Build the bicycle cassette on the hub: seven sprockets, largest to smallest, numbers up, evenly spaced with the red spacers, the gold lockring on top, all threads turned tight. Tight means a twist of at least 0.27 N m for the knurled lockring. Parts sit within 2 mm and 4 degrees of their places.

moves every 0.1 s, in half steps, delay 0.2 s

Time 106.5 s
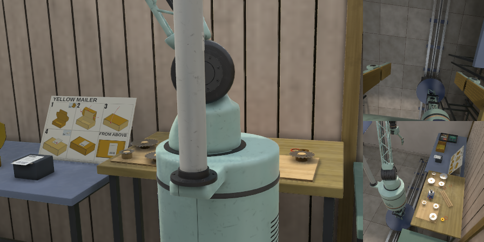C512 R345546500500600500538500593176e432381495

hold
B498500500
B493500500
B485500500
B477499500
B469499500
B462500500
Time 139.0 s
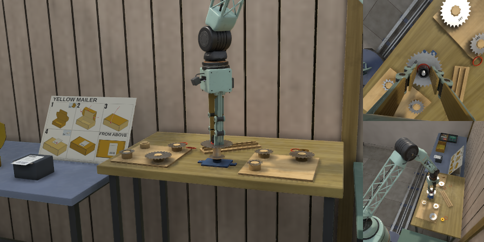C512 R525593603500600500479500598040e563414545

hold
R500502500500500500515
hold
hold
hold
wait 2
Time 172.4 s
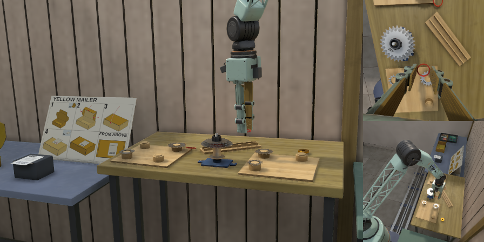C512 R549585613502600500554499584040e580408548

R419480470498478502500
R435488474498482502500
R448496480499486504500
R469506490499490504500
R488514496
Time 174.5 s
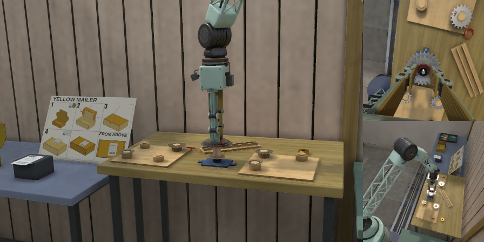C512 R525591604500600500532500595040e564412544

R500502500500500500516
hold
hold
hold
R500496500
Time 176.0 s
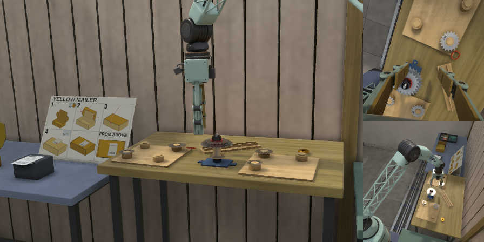C512 R510587621501600499512501599091e558420548

R437526572504476503500
R444524565504478503500
R452526554504482503500
R464528539505486505500
R476532525505492505500
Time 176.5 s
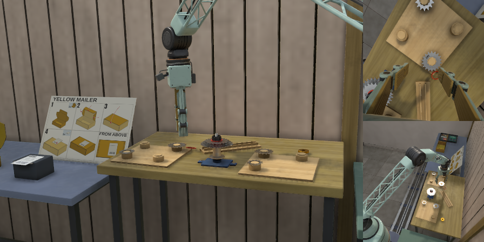C512 R493593639502600498489502599091e549441559

R488534512504496503500
R495526505
R500516502
R500506500
hold
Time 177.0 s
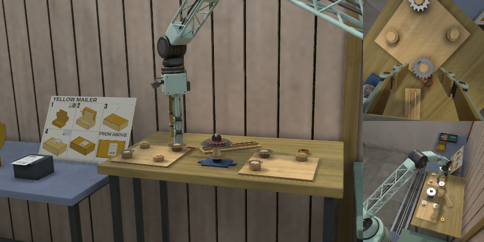C512 R489601644501600499483501599091e545451564

R500500500
hold
hold
R500508500
R500516500500498500500
R500522500
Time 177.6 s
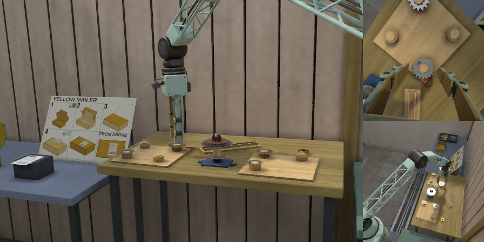C512 R489601644500600500483500599091e545451564

R500520500
R500514500
R500508500
hold
R500502500500500500472
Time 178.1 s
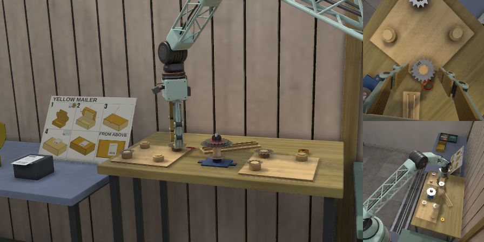C512 R489605644500600500482500598091e544454565

hold
hold
hold
hold
hold
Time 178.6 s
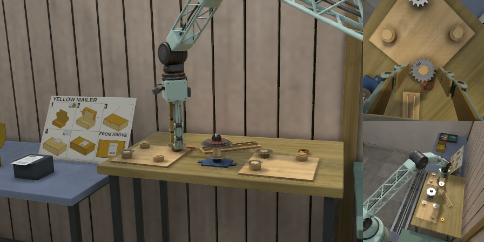C512 R489606644500600500482500598081e544454565

hold
hold
R500486500
R500468498
R505440495
R510420489500498500500
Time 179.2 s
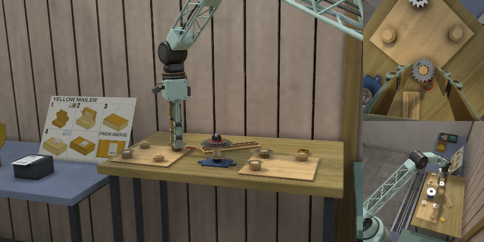C512 R489603644500600500482500598072e545452564

R529414470500494500500
R546424448498492500500
R563450430498488500500
R572474421496486497500
R577490416497486495500
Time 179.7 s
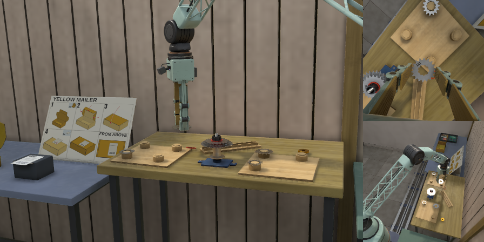C512 R496585636499600502477498597071e551435556

R577490416495488495500
R572490419494488497500
R567492425494488497500
R558496434495488495500
R546498448497492495500
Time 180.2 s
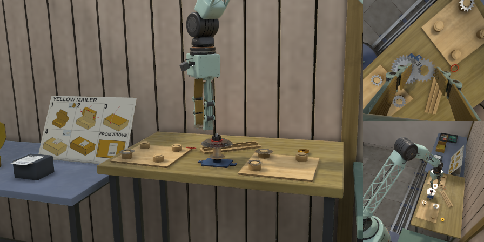C512 R516581613498600502465498594071e562414544

R529510470496496497500
R514518486496498497500
R503518496
R500510500
hold
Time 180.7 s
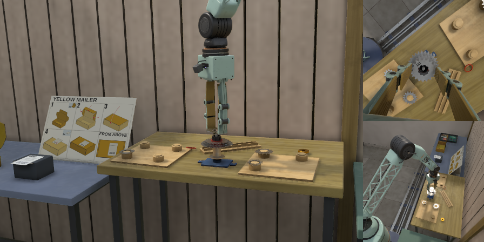C512 R525583603500600500460500592071e566408540

hold
hold
R500508500
R500516500
R498518500
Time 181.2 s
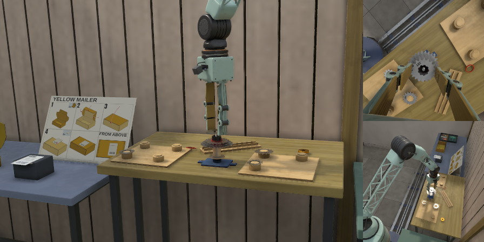C512 R525584603500600500460500592071e566408540

R500514500
R500512500
R500510500
R500506500
hold
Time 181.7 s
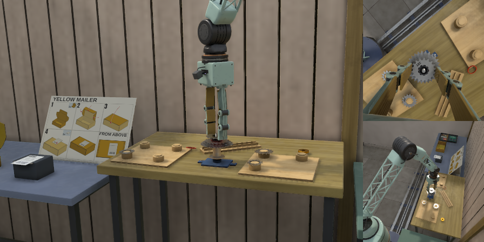C512 R525588603500600500460500592072e565411542

hold
R500506500
R500512500
R500514500
R500510500
R500506500
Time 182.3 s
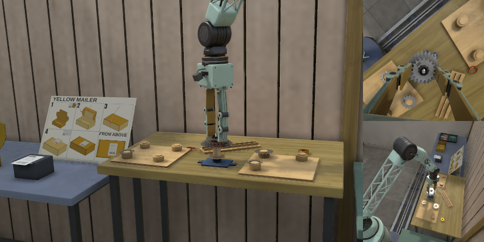C512 R525590603500600500460500592071e564412543

hold
hold
hold
hold
R500502500500500500519
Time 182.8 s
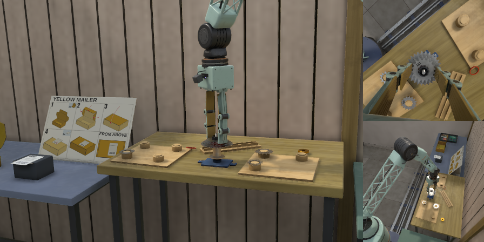C512 R525591603500600500460500592071e564413544

hold
hold
hold
hold
hold
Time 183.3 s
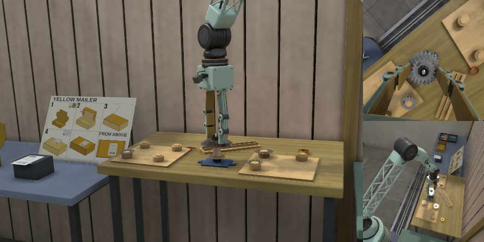C512 R525591603500600500460500592091e564413544

R500496502
R500484502
R497470508500496502500
R488454529497490504500
R476452555497484506465
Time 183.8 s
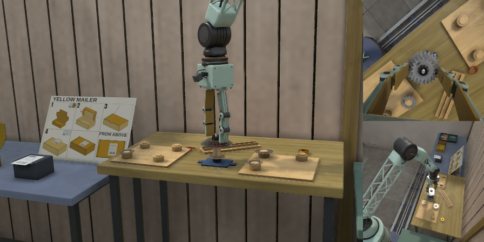C512 R525589604500600500460500592091e564412543

R466470580495478509500
R460490595492472511500
R457502605492470513500
R457502605494472513500
R457502605494472513500
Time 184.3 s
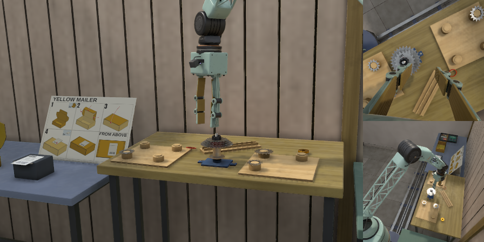C512 R517581622494600494443501582065e566416549

R457512601494472513500
R460532593494474513500
R467554578494478511500
R478578553499486508500
R488588527501494506500
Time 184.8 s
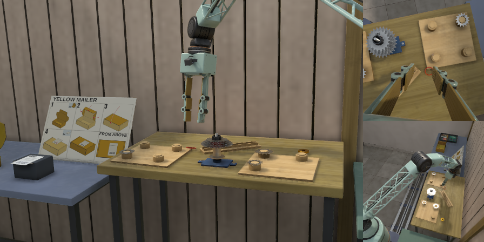C512 R506584649488598483424502564056e564442569

R495578509
R499564504
R500542498504500503500
R500526500
R500512500
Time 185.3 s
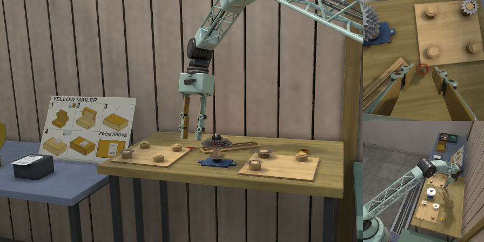C512 R504604654486597481420501561056e561462579

R500506500
R500502500
hold
hold
hold
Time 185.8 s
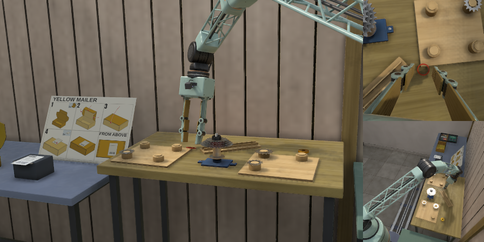C512 R504606654486597482420500560056e561463579

R500500500500500500490
hold
hold
hold
R500502500
R500508500502500500500
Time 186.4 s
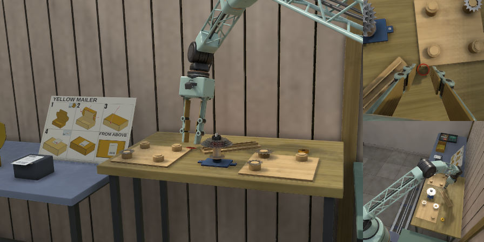C512 R504606654486597482420500560046e561463579

R498516502
R498520500
R500520502
R500514500
R500506500
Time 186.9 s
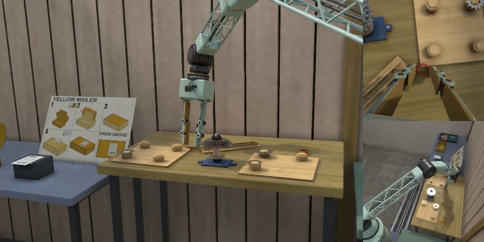C512 R504609654486597482420499560046e560464580

R500502500
R500500500502500500500
R500500500502500500485
hold
hold
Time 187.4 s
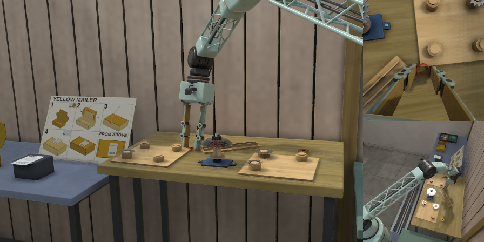C512 R504611654486598483420499560046e560464580

hold
hold
hold
hold
hold
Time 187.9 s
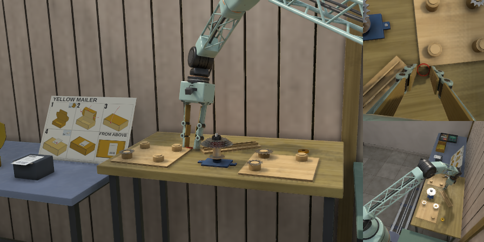C512 R504611654486598483420499560040e560464580

R500488500
R500474500
R502448498
R503430492500502498500
R512416473501504496500
R519420450503506494500
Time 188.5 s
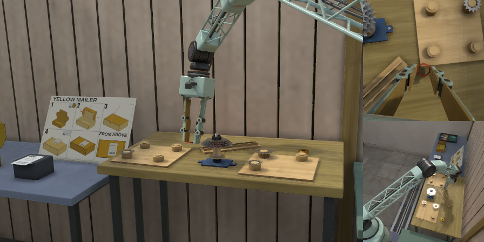C512 R504604654485598484421498561040e561460578

R530438430505508493500
R536458416505510491500
R539472409505512491500
R540476407504512488500
R538476404504512486500
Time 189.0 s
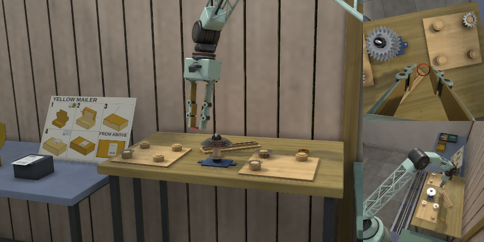C512 R512586635488599492427497568040e566428560

R538478406504512486500
R537480412504512488500
R533482422502510488500
R525490437499508490500
R519500452499506492500
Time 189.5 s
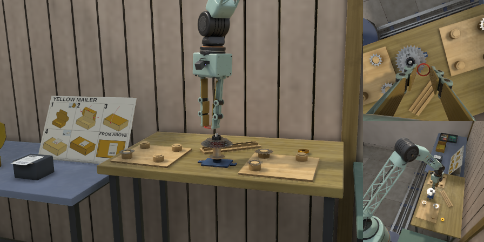C512 R522580610496600500435497576040e568409542

R512514473499504494500
R504518488
R500514498
R500508500498500500500
hold
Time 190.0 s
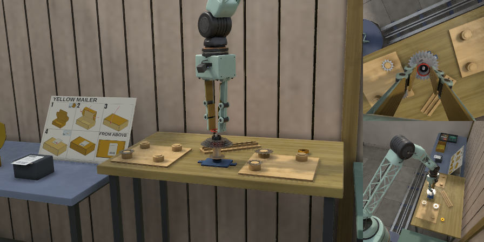C512 R525583603500600501437500578040e567407539

hold
hold
R500508502
R500516502
R500520500
R500518498
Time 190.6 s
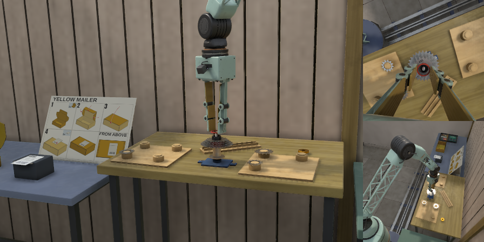C512 R525584604500600500437500578040e566409541

R500516500
R500516502
R500514500
R500512500
hold
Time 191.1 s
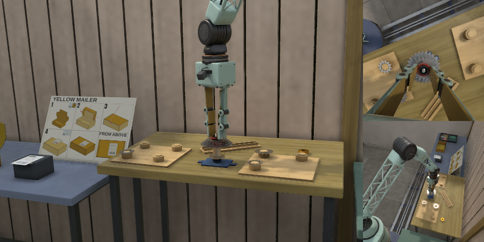C512 R525589604500600500437500578040e565411543

hold
hold
R500504500500500500515
hold
hold
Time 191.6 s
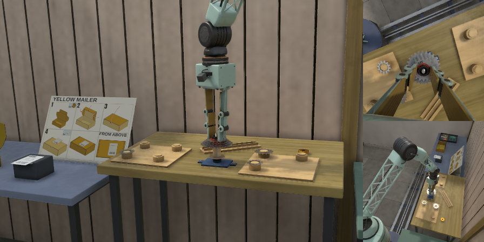C512 R525590604500600500437500578040e564412543

hold
R500496498
R500486498
R510472501500502500500
R527462506
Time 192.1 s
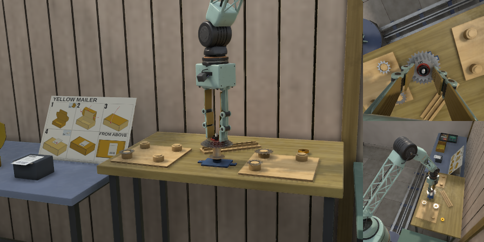C512 R525589604500600500437500578055e564412543

R553474512498506500528
R579504515498510500500
R592526517500510500500
R596530518500510500500
R594528518500510498500
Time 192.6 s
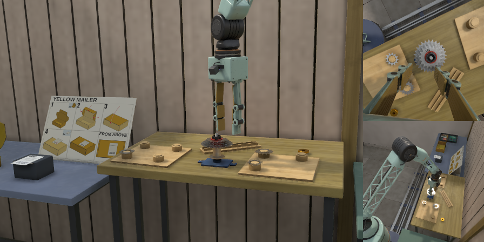C512 R538585606499600500442500581075e572407542

R592530517500510498500
R583526514500510498500
R569524512501508496500
R547528509
R528532504501502496500
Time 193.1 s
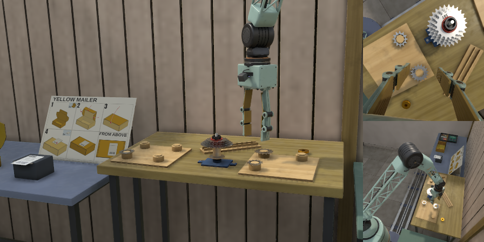C512 R562593611498600500449499586083e586409551

R514530504
R506524503
R502516500
hold
R498502500
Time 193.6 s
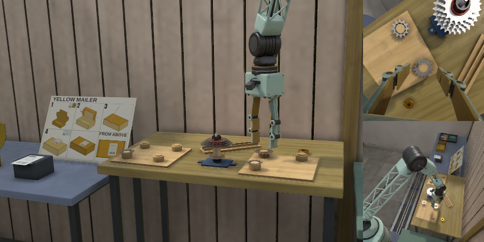C512 R568600612500600500451500587083e588413556

hold
hold
hold
R500508500
R500516500
R500520500
